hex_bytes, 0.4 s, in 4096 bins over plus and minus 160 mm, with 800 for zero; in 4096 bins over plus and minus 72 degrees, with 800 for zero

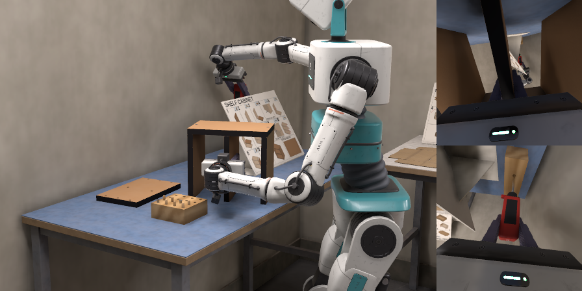R 102 363 2734, 39 71 58, -82 -1 57, 42. L 47 480 2074, 23 -2 97, -97 0 23, 18. Base. Camera 605, 0 21 98, 100 0 0

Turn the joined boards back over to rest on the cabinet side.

86B7FF86E8047FB7FCBF7800800800800800800FFF800800800
